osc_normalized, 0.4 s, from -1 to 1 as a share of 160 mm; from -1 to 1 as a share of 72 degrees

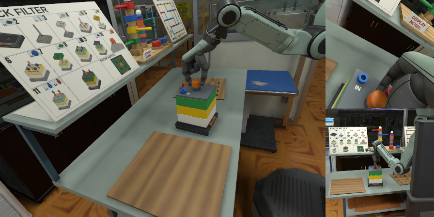R 582 287 210, -7 1 -100, 99 -12 -7, 18, tips 17 29 148, 20 79 150, 8 54 76, -13 52 67. Base. Camera 316 914 494, 50 -70 -50, -85 -52 -12

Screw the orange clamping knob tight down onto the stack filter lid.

[0.013, 0.005, 0.018, 0.005, -0.008, 0.003, 0.95, 0.010, 0.000, 0.001, 0.000, 0.000, 0.000, 0.000, 0.000, 0.000, 0.000, 0.000, 0.000, 0.000, 0.000, 0.000]
